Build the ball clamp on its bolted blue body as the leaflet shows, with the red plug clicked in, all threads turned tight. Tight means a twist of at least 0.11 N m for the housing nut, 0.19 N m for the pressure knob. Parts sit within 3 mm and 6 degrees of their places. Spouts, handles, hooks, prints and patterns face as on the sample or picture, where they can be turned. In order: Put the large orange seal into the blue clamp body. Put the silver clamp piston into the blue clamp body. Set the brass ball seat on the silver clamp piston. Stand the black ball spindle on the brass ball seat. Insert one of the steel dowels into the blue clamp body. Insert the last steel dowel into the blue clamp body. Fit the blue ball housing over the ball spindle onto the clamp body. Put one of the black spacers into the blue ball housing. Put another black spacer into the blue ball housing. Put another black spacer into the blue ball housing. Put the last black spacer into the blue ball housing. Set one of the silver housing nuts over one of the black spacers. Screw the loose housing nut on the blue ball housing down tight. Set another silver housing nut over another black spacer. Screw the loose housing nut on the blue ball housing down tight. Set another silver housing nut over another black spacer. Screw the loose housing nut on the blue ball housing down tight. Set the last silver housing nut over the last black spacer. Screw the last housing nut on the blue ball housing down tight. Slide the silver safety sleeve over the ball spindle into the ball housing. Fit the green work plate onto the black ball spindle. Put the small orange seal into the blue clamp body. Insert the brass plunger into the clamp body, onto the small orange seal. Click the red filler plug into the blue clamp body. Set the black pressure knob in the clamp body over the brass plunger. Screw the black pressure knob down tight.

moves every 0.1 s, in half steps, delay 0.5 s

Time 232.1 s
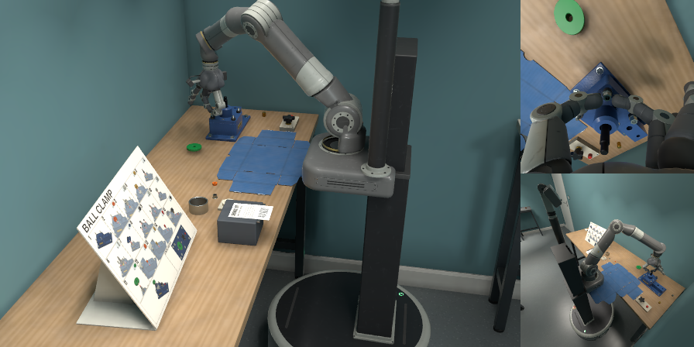C527 R453715797500600500446500584014t500481657i530624657m500518660r470624657e500609718

Rt500501500m500499500
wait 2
R500498500
R497498499
R492500497
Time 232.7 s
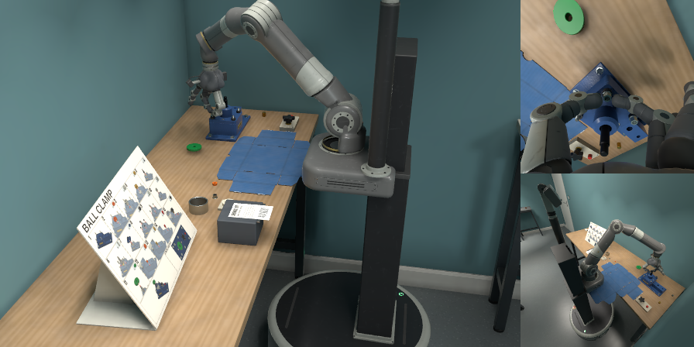C527 R453716797500600500446500584014t500480658i530624657m500518660r470624657e500610718

R486506493
R479508488
R482506484
R529502487
R574500499
R557498524
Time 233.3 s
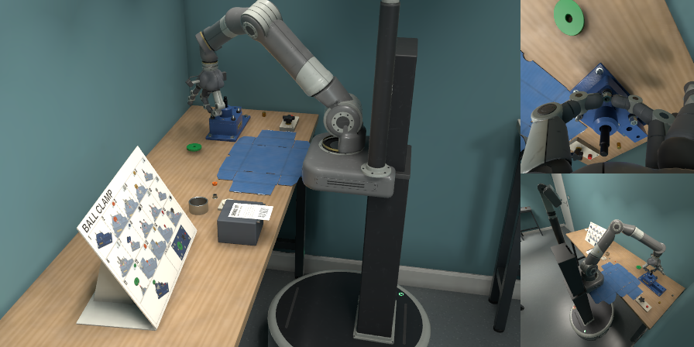C527 R452715797500600500446500584012t500481658i530624657m500517660r470624657e500610718

R521504541m500489496
R453502531m500493497
R417502507m500498499
R441500477
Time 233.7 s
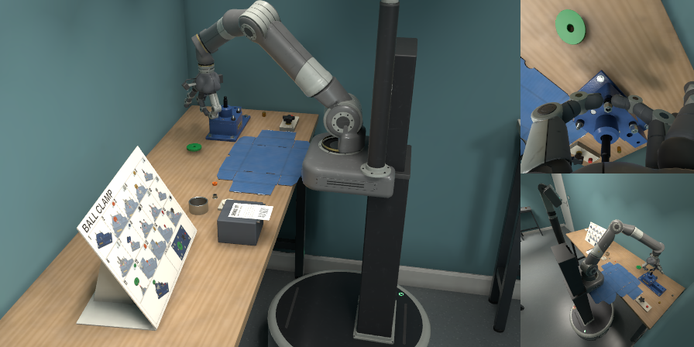C527 R451717794500600500446500584012t500481658i530624657m500517660r470624657e500609716

R470506454e496496467
R533508467t500509497
R584498490t500503499
R561494523
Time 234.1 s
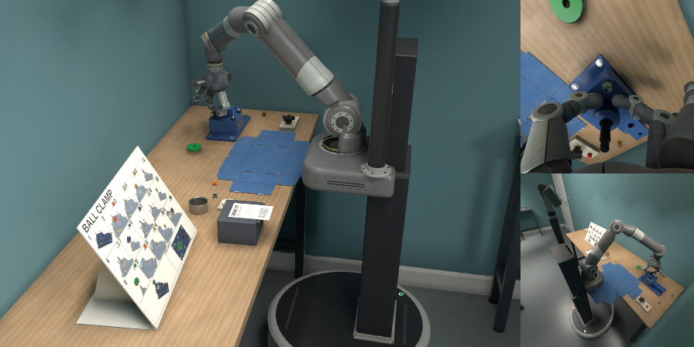C527 R455717800500600500446500584013t500481658i530624657m500517660r470624657e500610721

R524504546m500489496
R453502533m500491496
R417502507m500498499
R440502475
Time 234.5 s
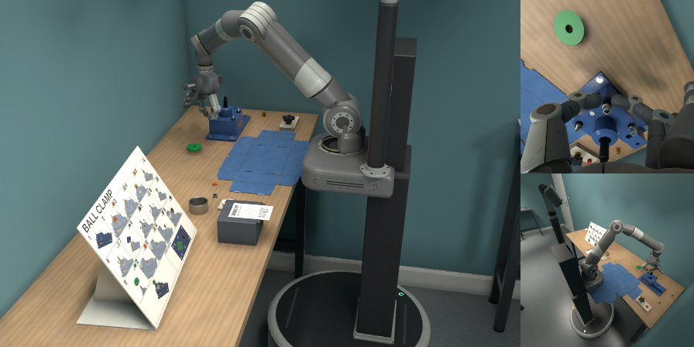C527 R451718794500600500445500584013t500480658i530624657m500517660r470625657e499610716

R463506444
R502506439t500508498
R561504476t500507498
R563496526t500502499
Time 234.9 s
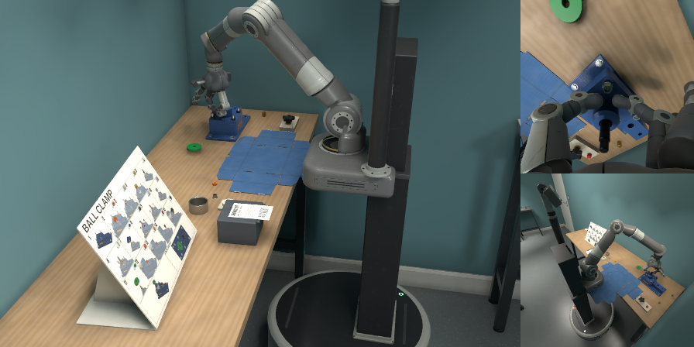C527 R455717800500600500446500584013t500481658i530624657m500517660r470625657e500611720

R533502558
R481504550t500499500e466538531
R427500514500504500500m500494498
R442502474m500498500
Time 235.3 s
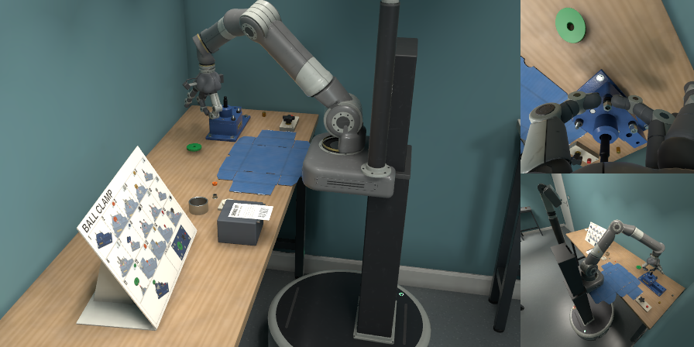C527 R451717793500600500445500583014t500479658i530624657m500517660r470625657e500609717

R463504440497500504500
R503506435497500504500t500505499m500501500
R534502446
R544500504t500501500
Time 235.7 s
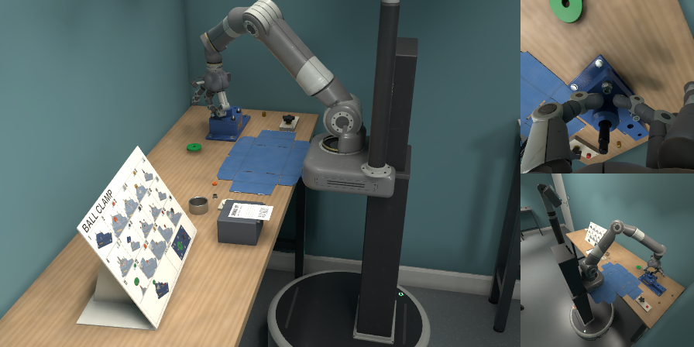C527 R455717801500600500446500584013t500482657i530624657m500518660r470625657e499611721

R518504540
R460504534t500499500m500488496
R422502512m500495499
R445500481m500498500
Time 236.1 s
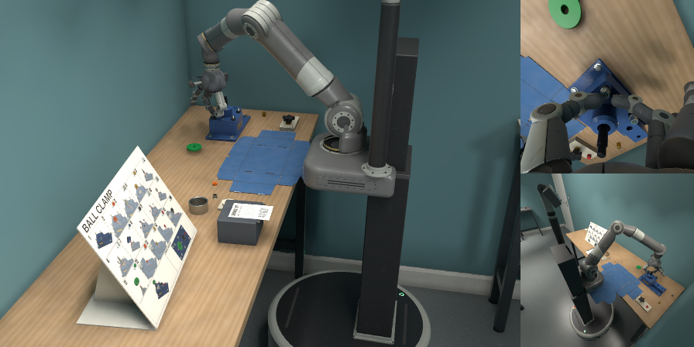C527 R453717796499600499445500584016t500481658i530624657m500520661r470625657e500609718

R470506454t500507498
R517506455t500509498m500501500e518474463
R578502488m500501500
R562494524t500502500
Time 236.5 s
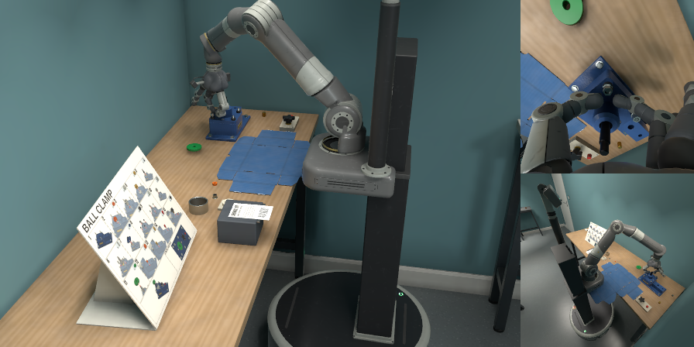C527 R454717799500600500446500584014t500481658i530624657m500518660r470625657e500611720

R529504548m500490497
R459502534m500489496
R418500509m500497499
R443502476
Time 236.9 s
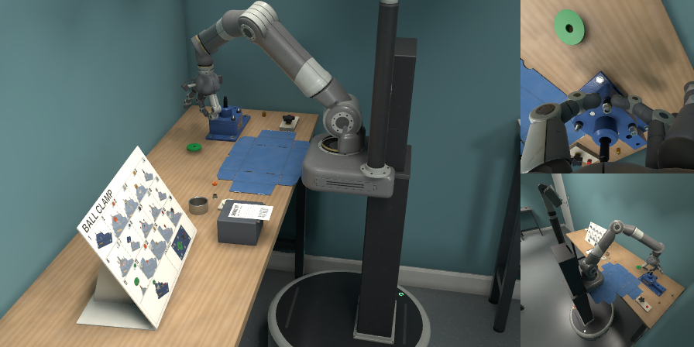C527 R451718793500600500445500584014t500479658i530624657m500516660r470625657e499610717

R465506448t500506498
R507506444t500508498
R559504475
R562496524t500502500
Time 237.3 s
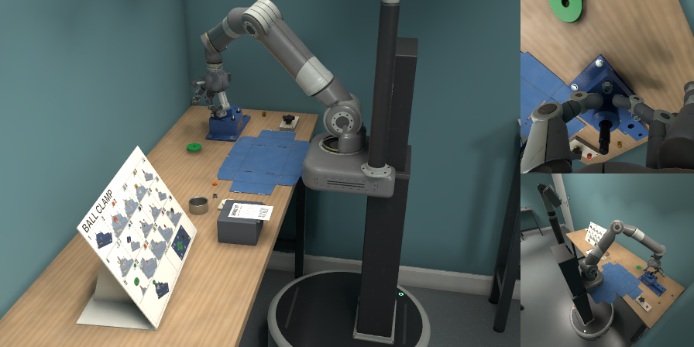C527 R454717800500600500446500584013t500481658i530624657m500517660r470625657e499611721

R534502555
R476506544t500499501e466538527
R422500512t500499500m500495498e455544512
R439502473m500499500e477518489
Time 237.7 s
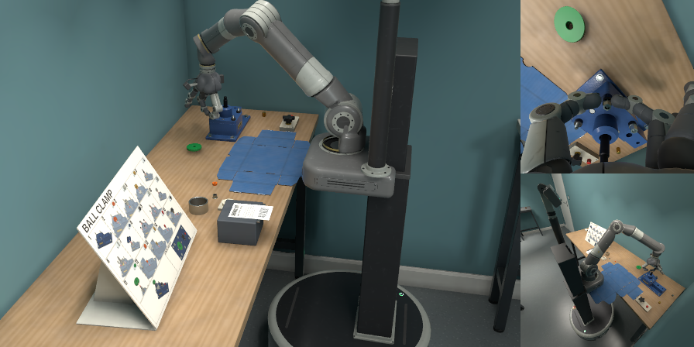C527 R451718793500600500445500583013t500480658i530624657m500516660r470625657e500609717

R461504441t500505498
R503504435t500507497
R558502473
R563498526t500502499
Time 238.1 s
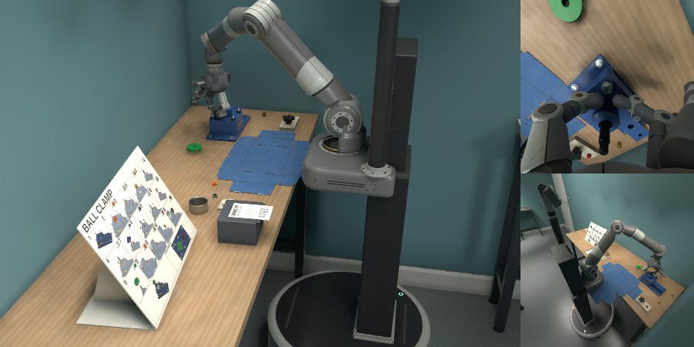C527 R455717801500600500446500584013t500481658i530624657m500518660r470625657e499611721

R533502558m500494498
R488506556m500489496
R431500516500504500500t500499501
R442502474m500498500
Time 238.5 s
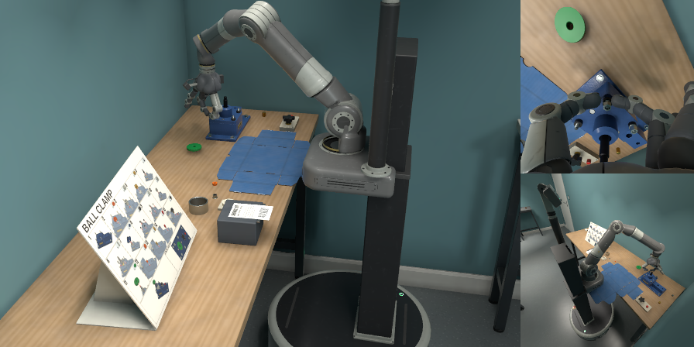C527 R451718793500600500445500583014t500479658i530624657m500517660r470625657e499610717

R455504441t500505499
R457506436497500504500t500506499m500501501
R460504453t500505499
R496504495t500502500
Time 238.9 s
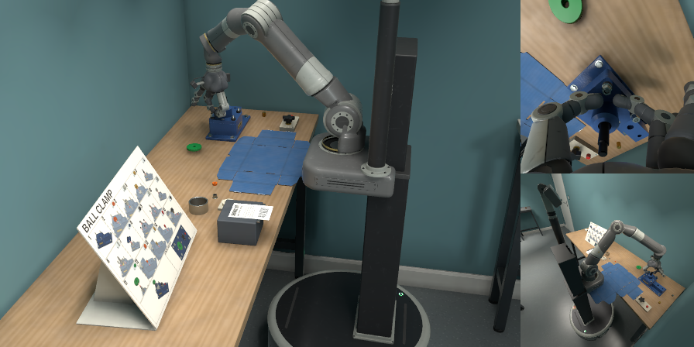C527 R455717801500600500445500584014t500481657i530624657m500518660r470625657e499611721

R509498511
R505498506500502500500t500499500
hold
hold
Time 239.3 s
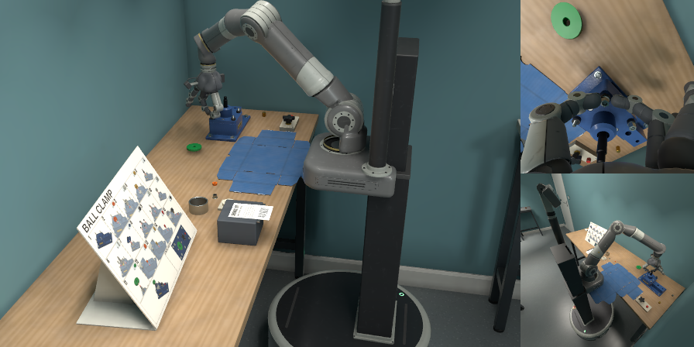C527 R448717794499600499445500584014t500479658i530624657m500516660r470625657e498611718

R502500499
R525500497
R567500498e529470487
R573498510e526476495
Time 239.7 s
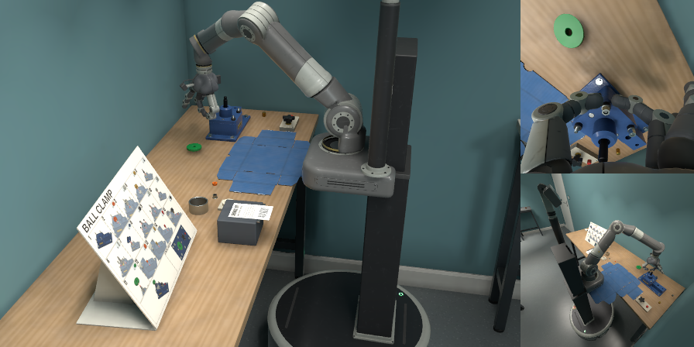C527 R447718794500600500446500584012t500481658i530624657m500517660r470625657e498612717

R542502534m500493498
R481504535m500489496
R424502522m500497498
R424502493m500499499
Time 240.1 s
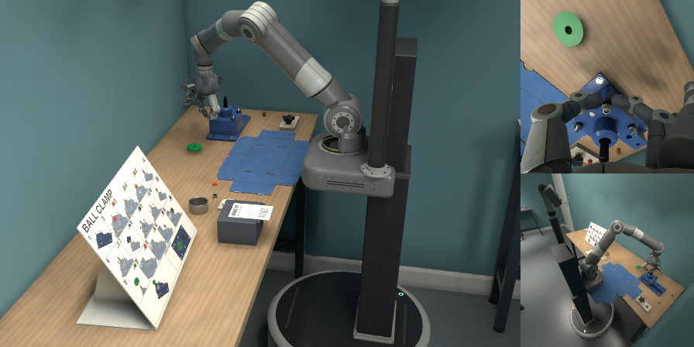C527 R450718794501600500446500584013t500481658i530624657m500517660r470625657e499611717

R456500461m500501500
R507504462
R572500480t500506498
R578496506t500502499
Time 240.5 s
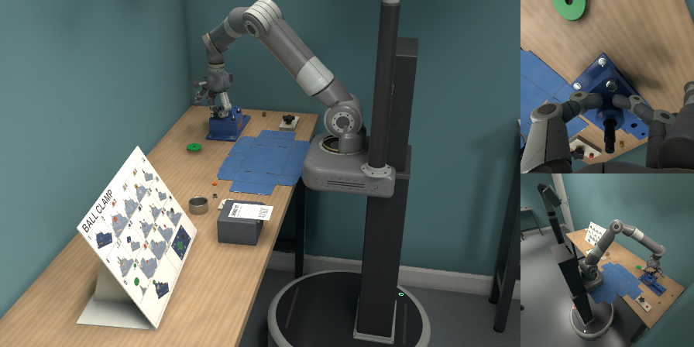C527 R457717799500600500446500584014t500481658i530624657m500518661r470625657e500610720

R542502534
R479502536m500490497
R426502521
R426502492m500499500e464534499
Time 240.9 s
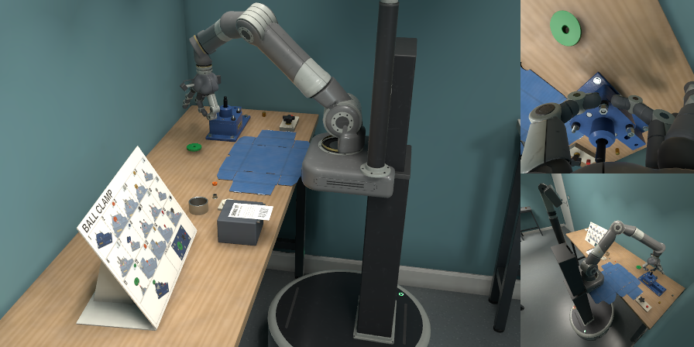C527 R449718794501600500446501584015t500479659i530624657m500517660r470625657e498611717

R448502458e487506473
R490508450e511480462
R566504476t500507498
R581494509t500503499
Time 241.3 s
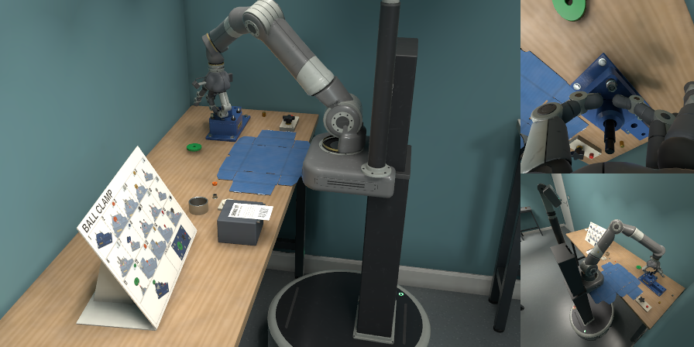C527 R456717799500600500446500584014t500481658i530624657m500518660r470625657e500610720

R551500545t500501500
R511504559
R438502528m500491496
R422502490m500497499
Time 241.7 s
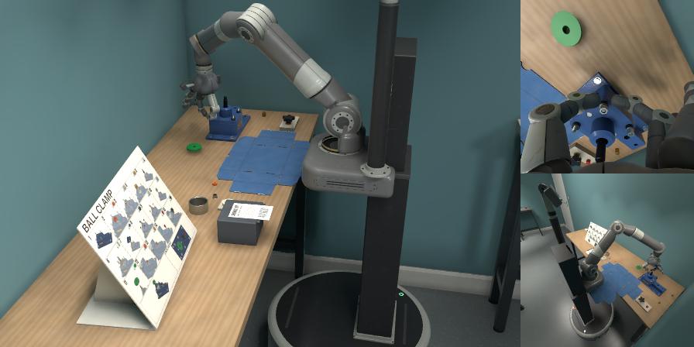C527 R449718794501600500445501584015t500479658i530624657m500517660r470625657e498612717

R449502453m500499500
R482504433t500504499
R523502436t500503499
R539500475500500500500e523476478
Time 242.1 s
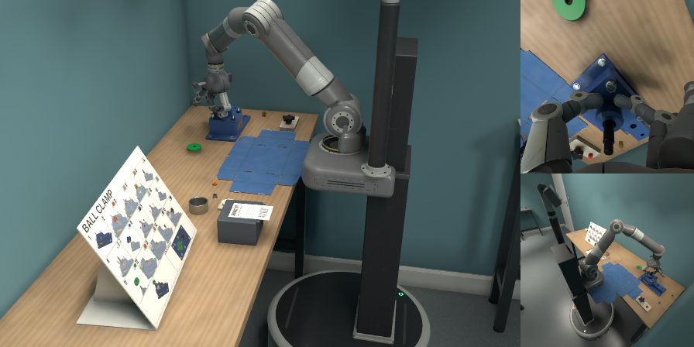C527 R457717800500600500446500584015t500481658i530624657m500519661r470625657e500610720

R538504531499502498500t500501500
R493506543t500499500m500488495
R433500526m500492496
R429500495m500498499
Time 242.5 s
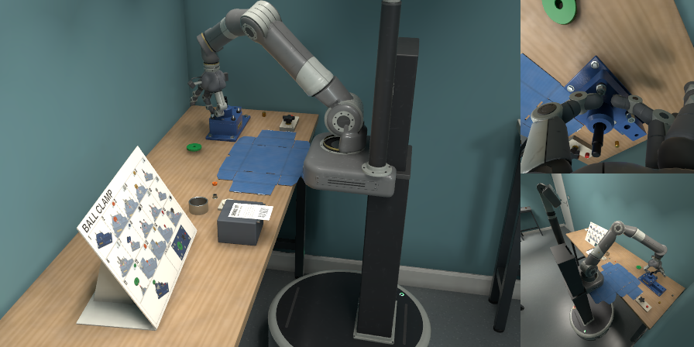C527 R454718798500600500446501584013t500481658i530624657m500517660r470625657e500610719

R456502463t500505498
R492504449
R563504473t500508498
R579496508t500503500
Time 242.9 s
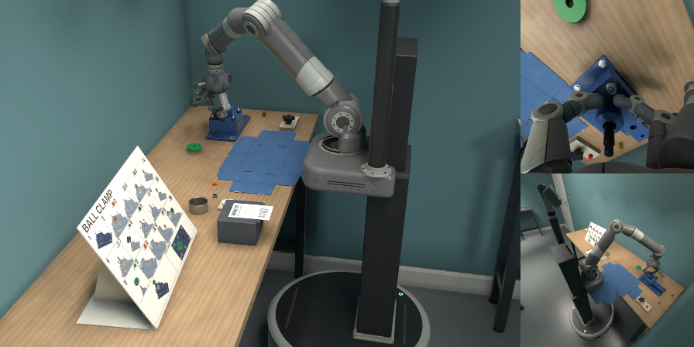C527 R456718799500600500445500584014t500482657i530624657m500519661r470625657e500610719

R545500541t500501500
R503504549m500488496
R434500524500502500500m500493497e460542518
R425502491m500498500e463534497
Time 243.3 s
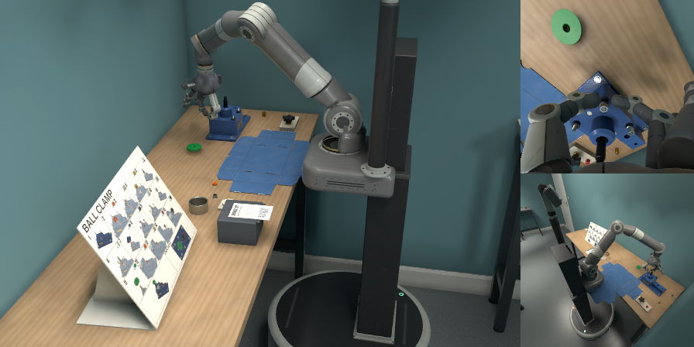C527 R449718794501600500445501584015t500479658i530624657m500517660r470625657e498611717

R449502456
R483506440t500508497
R544504462t500510497
R574498508t500503499
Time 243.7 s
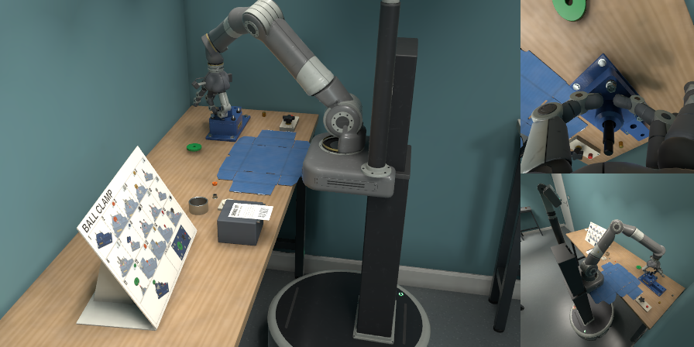C527 R457718800500600500446500584014t500481657i530624657m500519660r470625657e500610720

R550498547
R515502566m500492496
R476500564503508497500t500499500m500494496
R469494538504508498500
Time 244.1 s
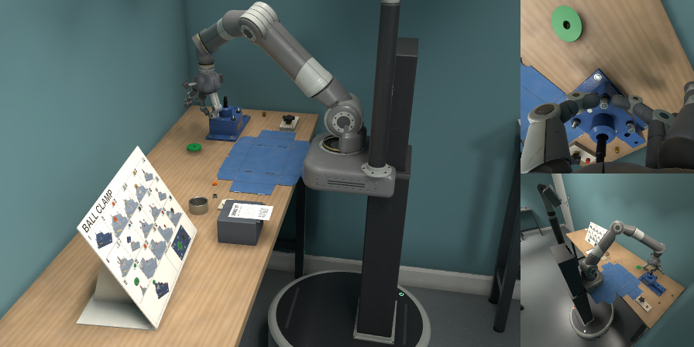C527 R449718794501600500445500584015t500478659i530624657m500517660r470625657e498611717

R481496487m500502500
R518502467m500502501e513478467
R568498475t500507497e533462471
R569498501t500503499
